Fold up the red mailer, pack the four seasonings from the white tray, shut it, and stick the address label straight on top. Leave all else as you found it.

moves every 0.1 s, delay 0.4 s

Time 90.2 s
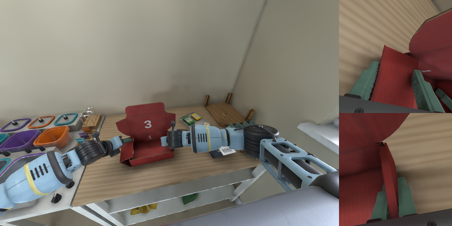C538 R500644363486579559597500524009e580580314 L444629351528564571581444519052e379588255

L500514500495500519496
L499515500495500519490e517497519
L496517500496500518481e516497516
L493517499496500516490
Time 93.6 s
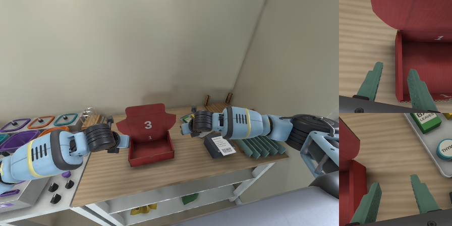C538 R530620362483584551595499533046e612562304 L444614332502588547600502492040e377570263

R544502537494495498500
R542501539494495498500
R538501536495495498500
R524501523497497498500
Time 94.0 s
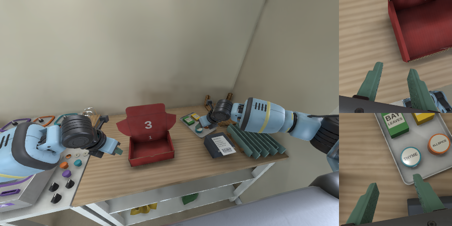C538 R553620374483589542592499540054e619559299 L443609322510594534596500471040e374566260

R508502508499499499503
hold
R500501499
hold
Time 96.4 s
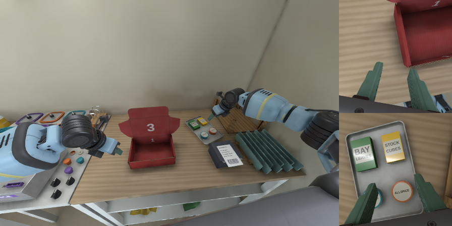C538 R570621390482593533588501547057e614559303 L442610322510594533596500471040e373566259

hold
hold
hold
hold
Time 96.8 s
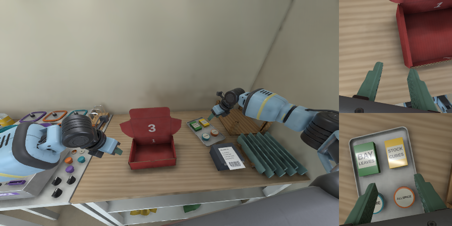C538 R571620390482593533589500547057e615559303 L443610322510594533596500471040e374566261

hold
hold
R496516512
R491532524500501500500
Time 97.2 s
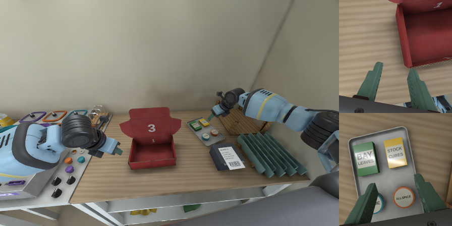C538 R571620390482593533589500547057e614559303 L443610322510594533596500471040e374566260

R488540528
R489537527500501499500
R492529519
R495519510
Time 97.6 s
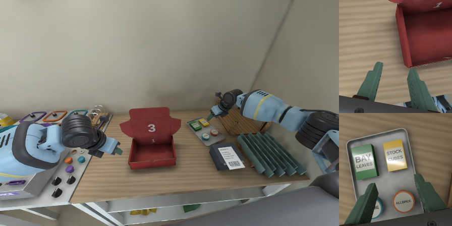C538 R568629396482593533589501546057e608563307 L443610322510594533596500471040e374566260

R498515506
R498514505
R498509503
hold
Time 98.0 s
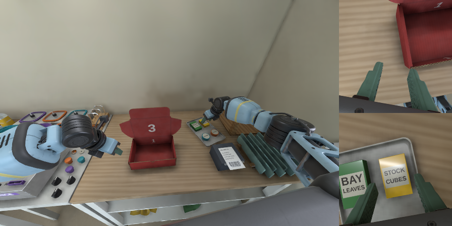C538 R565639403483593533589500545057e594570313 L443610322510594533596500471040e374566260

hold
R500500500500500500497
hold
R500501500500500500497
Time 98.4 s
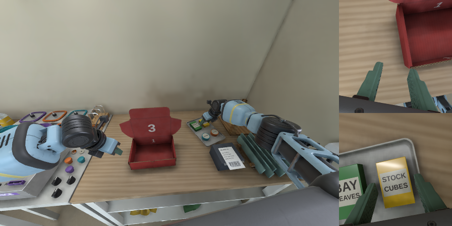C538 R565643405483593533589500545057e590572313 L443610322510594533596500471040e374566260

R500500500
R500500500500500500497
hold
R500500500500500500497
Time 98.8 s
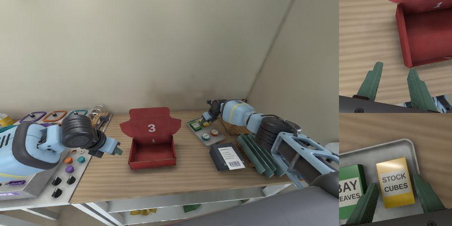C538 R565643405483593533589500545051e589572314 L443610322510594533596500471040e374566260

hold
R500500500500500500497
hold
R500499500500500500497
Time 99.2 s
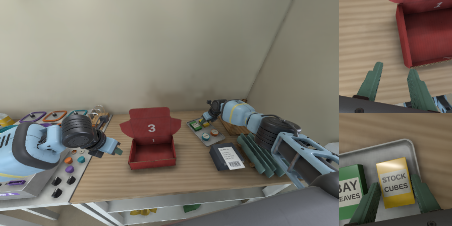C538 R565643405483593533589500545046e589572314 L443610322510594533596500471040e374566260

R500493500500500500497
R500486500500500500497
R500482500
R500484500500500500497
R500490500
R500496500
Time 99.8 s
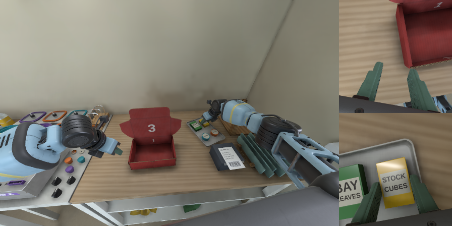C538 R565641405483593533589500545045e591571313 L443610322510594533596500471040e374566260

hold
hold
hold
hold
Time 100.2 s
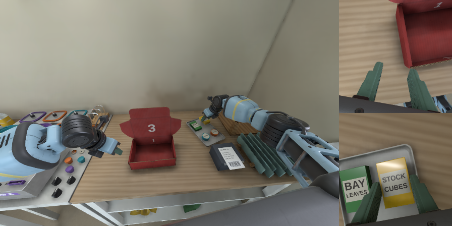C538 R565636405483593533589500545045e593568313 L443610322510594533596500471040e374566260

R499479497500499500500e511486499
R497460492500498500500
R492460478500494500500
R487476462500489500500
R484487452500486500500
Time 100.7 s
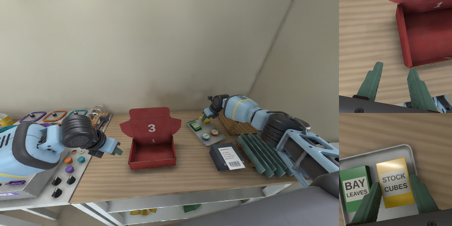C538 R564633404483593533589500546045e595566313 L443610322510594533596500471040e374567260

R481495445500484501500
R479500441499483501500e530495477
R478500440499483500500
R473499443500482500500
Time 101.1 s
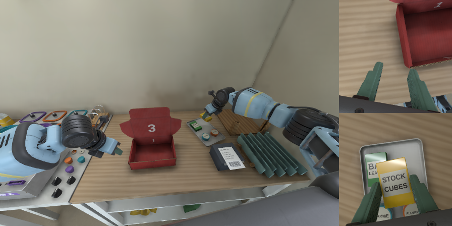C538 R560620390479593531582499558045e610560306 L443610322510594533596500471040e374567260

R467502446499482500500
R459501453499481500500
R452501459500481500500
R446502467500482501500e479503519
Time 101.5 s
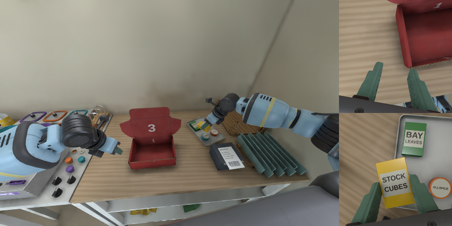C538 R548620362471593524562499579045e620559298 L443610323510594533596500471040e374566261

R443501476499483501500e470503525
R441501482499484500500e461505527
R439500487500485500500e455505526
R439502489500486500500e451505525
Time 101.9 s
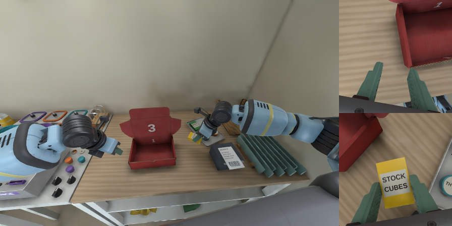C538 R527621345465593515538500592045e616560301 L443610322510594533596500471040e374566260

R439503490500486500500e449506522
R439501490500486500500e447505518
R439500490500486501500e445503514
R440502490500486501500
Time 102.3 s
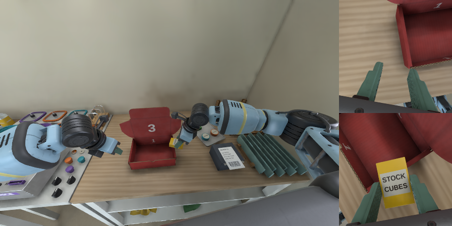C538 R501621339464593506516500599045e597562313 L443610322510594533596500471040e374566260

R441502490500486500500
R459500492500490500500
R483499496
R499500500
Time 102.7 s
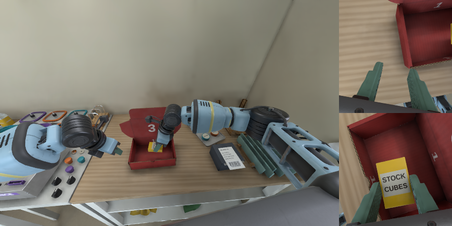C538 R477622335463593499497500600045e573564319 L443610322510594533596500471040e374566260

R502500501
hold
R500513501
R501531502
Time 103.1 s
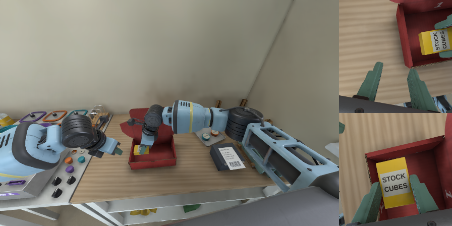C538 R466622333463593495488500599045e562565319 L443610322510594533596500471040e374566260

R501540502
R501536502e496515496
R501527502
R500517501
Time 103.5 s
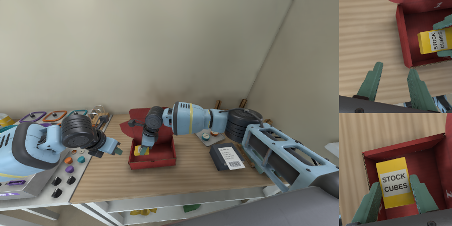C538 R467631333463593495489501599045e562569319 L443610322510594533596500471040e374566260

R500512500
R500511500501500500508
R501508500
L500500500
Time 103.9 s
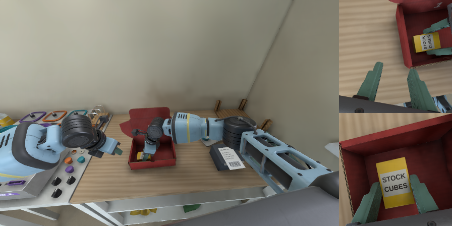C538 R467641334463593495488500599045e560575317 L443610322510594533596500471040e374566260

R500484500
R500461500
R501448501
R504448500499500500503e508471507
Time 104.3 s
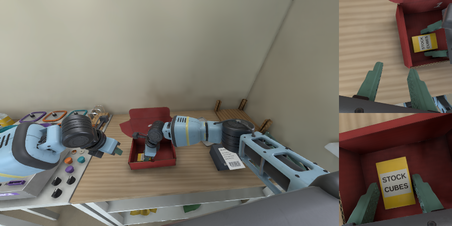C538 R467644334463593496488500599053e560576316 L443610322510594533596500471040e374566260

R522462503499500499500
R545480508
R560494510500500498500
R564498511500499498503
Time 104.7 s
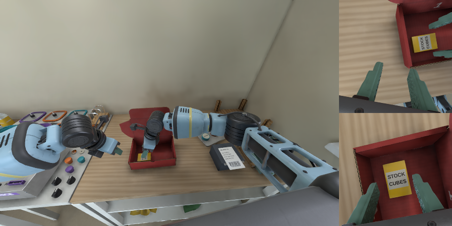C538 R468625334463593496489500599056e563567319 L443610322510594533596500471040e374566260

R563500510e552494487
R562502510500500498500
R563501511
R563502511500500498503
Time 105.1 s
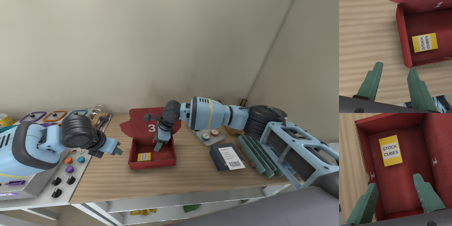C538 R491619338465594496488500599059e583563317 L443610322510594533596500471040e374566260

R562502513500500498500
R562503517500500498500e533494480
R560505522500500498500e526494483
R558506526500500498504e518497486
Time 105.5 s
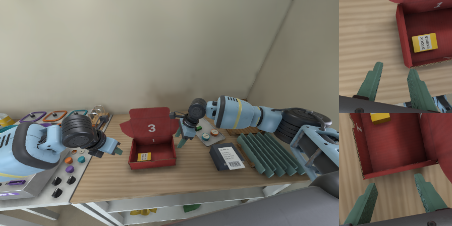C538 R518620343467594496488500599062e605561309 L443610322510594533596500471040e374566260

R554507531500500498500e509500492
R551509536500500498500e501501498
R548513540500500498500e493504506
R544512544501500498500
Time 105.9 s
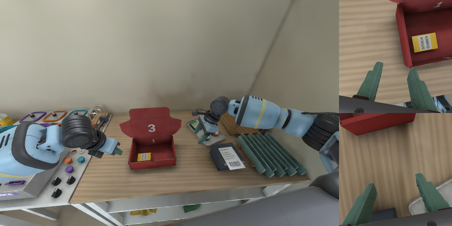C538 R545622352469595496488500599066e617560301 L443610322510594533596500471040e374566260

R529509531501500498500
R512503513
hold
hold
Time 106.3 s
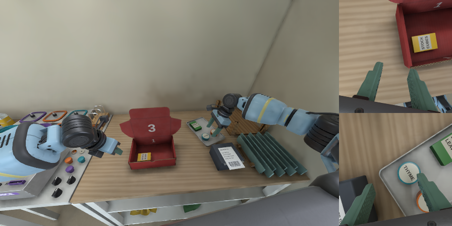C538 R566626370472596496488500599066e614561303 L443610322510594533596500471040e374567260

hold
hold
hold
R499499501
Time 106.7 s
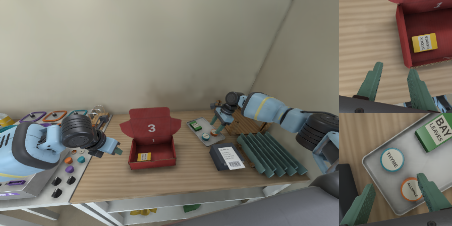C538 R569627373473596497488500599066e613562304 L443610322510594533596500471040e374566261

hold
hold
hold
R488519498
R477536496
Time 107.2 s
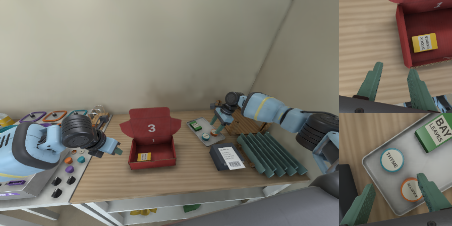C538 R569627373473596497488500599066e612562304 L443610322510594533596500471040e374566260

R480536496
R488525499
R493519499500500500500
R495516499
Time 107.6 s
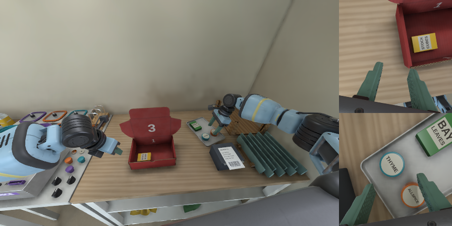C538 R562637372473596497488500599066e610565305 L443610322510594533596500471040e374566260

R497509500
hold
R500500500
R501500499500500500497
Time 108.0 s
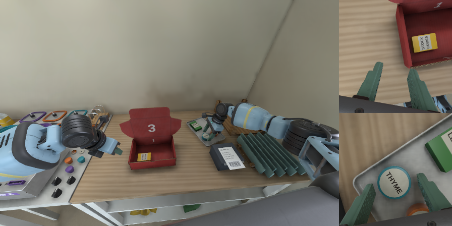C538 R560644372473596497488500599066e606570306 L443610322510594533596500471040e374566260

hold
R500500500500500500497
hold
R500500500500500500497
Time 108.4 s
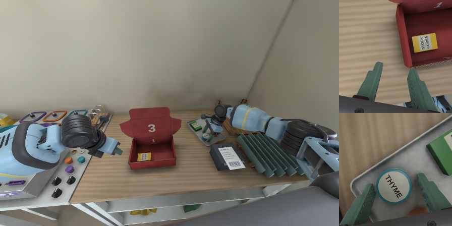C538 R559645372473596497488500599063e606570306 L443610322510594533596500471040e374566260

R500500500
R500500500500500500497
hold
R500500500500500500497
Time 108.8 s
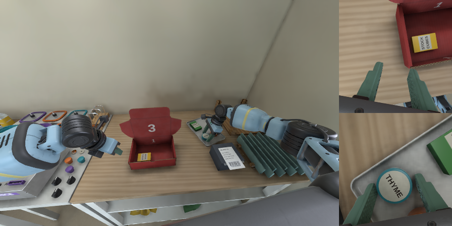C538 R559645372473596497488500599057e606570306 L443610322510594533596500471040e374566260

hold
R500500500500500500497
hold
R500499500500500500497e500496501
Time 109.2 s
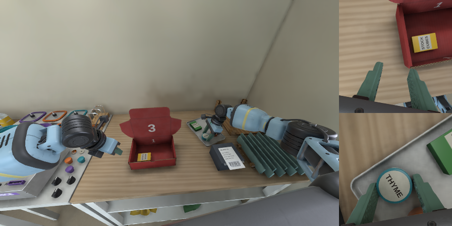C538 R559645372473596497488500599051e606570306 L443610322510594533596500471040e374566260

R500493500
R500486500500500500497
R500483500
R500483500
R500489500
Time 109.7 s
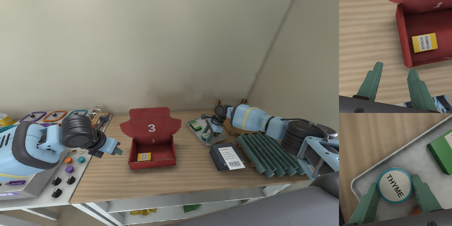C538 R559643372473596497488500599050e606569306 L443610322510594533596500471040e374566260

hold
hold
hold
hold
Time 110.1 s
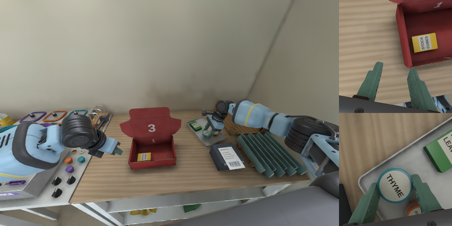C538 R559637372473596497488500599050e608566306 L443610322510594533596500471040e374566260

hold
R500500499
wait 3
R499479498500501500500
R495459493500504500500
R487458480500511500500
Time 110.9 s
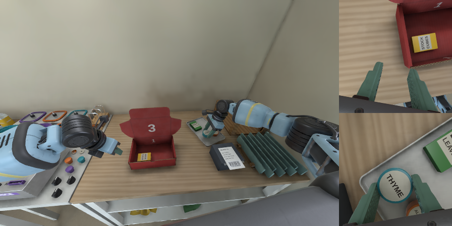C538 R559637371473596497488500599050e608566306 L443610322510594533596500471040e374566260

R478473465499519500500e523484485
R468484461500524500500
R460493463500526500500
R451499470499528501500
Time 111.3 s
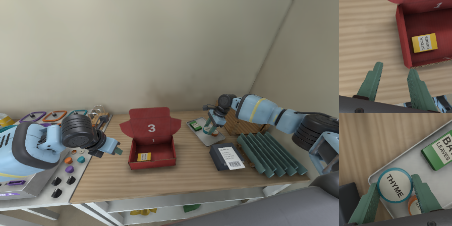C538 R557625367473596499496500600050e613561304 L443610322510594533596500471040e374566260

R445500480499529501500
R441501489500528501500e464502525
R439502495500526500500e455503528
R439502500500525500500e447505528
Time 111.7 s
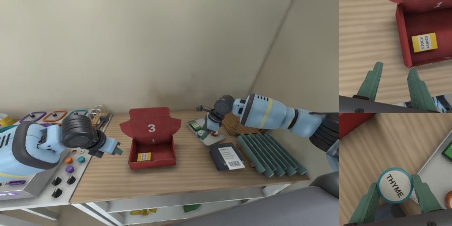C538 R540620352475596510534500594050e616559302 L443610322510594533596500471040e374566260

R439504501499525501500e443507524
R440503502500525501500e439506519
R440503502500525500500e436505515
R440503501500524500500e433505510
